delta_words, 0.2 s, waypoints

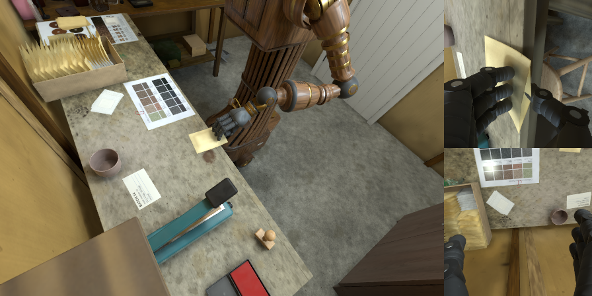R -260 212 606, 0 100 0, 53 0 -85, 126, tips 0 -75 145, 23 74 147, 0 74 147, -23 74 147. L 89 671 520, -68 64 -35, 57 77 29, 12, tips 0 16 145, 23 -13 143, 0 -13 143, -23 -13 143. Camera 687, 12 82 56, 99 -15 0

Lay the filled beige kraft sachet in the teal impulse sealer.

R right 1 up 1 away 3 L right 1 away 2 tipaway 0 close 8t500497499i500505498m500505498r500505498
